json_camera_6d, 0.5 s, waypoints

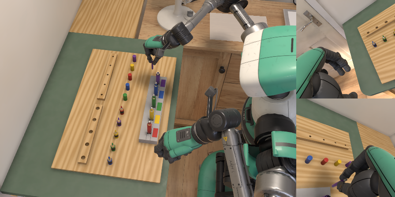R 15 -151 1313, -4 59 81, -80 -51 33, 0, tips 15 36 125, 17 53 126, 6 44 66, -10 41 59, -22 41 54. L 77 152 938, 1 59 80, 100 0 -1, 42, tips 15 -18 124, 23 -75 125, 6 -75 125, -10 -40 66, -21 -39 59. Base. Camera 1121, 0 -60 -80
{"right": {"position": [0.015, -0.151, 1.313], "rotation": [-0.602, 0.632, -0.489, -0.798, -0.507, 0.327], "gripper": 0.000, "thumb": [0.015, 0.036, 0.125], "index": [0.017, 0.053, 0.126], "middle": [0.006, 0.044, 0.066], "ring": [-0.010, 0.041, 0.059], "little": [-0.022, 0.041, 0.054]}, "left": {"position": [0.077, 0.152, 0.938], "rotation": [0.007, -0.805, 0.593, 1.000, 0.001, -0.010], "gripper": 0.042, "thumb": [0.015, -0.018, 0.124], "index": [0.023, -0.075, 0.125], "middle": [0.006, -0.075, 0.125], "ring": [-0.010, -0.040, 0.066], "little": [-0.021, -0.039, 0.059]}, "base": [0.000, 0.000, 0.000]}

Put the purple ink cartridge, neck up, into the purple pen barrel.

{"right": {"position": [0.041, -0.146, 1.308], "rotation": [-0.615, 0.629, -0.476, -0.788, -0.514, 0.340], "gripper": 0.000, "thumb": [0.018, 0.044, 0.123], "index": [0.018, 0.046, 0.124], "middle": [0.006, 0.045, 0.066], "ring": [-0.010, 0.042, 0.059], "little": [-0.021, 0.040, 0.054]}, "left": {"position": [0.076, 0.152, 0.938], "rotation": [0.006, -0.805, 0.594, 1.000, 0.001, -0.010], "gripper": 0.042, "thumb": [0.015, -0.017, 0.124], "index": [0.023, -0.075, 0.125], "middle": [0.006, -0.075, 0.125], "ring": [-0.010, -0.040, 0.066], "little": [-0.021, -0.040, 0.059]}, "base": [0.000, 0.000, 0.000]}
